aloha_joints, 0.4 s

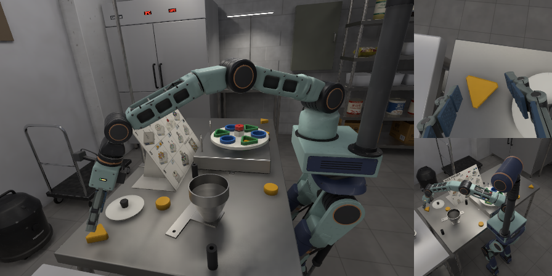R joints -34 68 -2 44 -3 45 12, 702 426 73, 37 17 -91, 40 -92 0, 69. Torso joints 397. Base. Camera 257 839 502, 22 -90 -38, -98 -21 -6
[-0.601, 1.181, -0.033, 0.771, -0.055, 0.779, 0.214, 0.50, 0.397, 0.000, 0.000, 0.000]

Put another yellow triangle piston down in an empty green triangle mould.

[-0.601, 1.209, -0.028, 0.790, -0.057, 0.731, 0.204, 0.50, 0.397, 0.000, 0.000, 0.000]
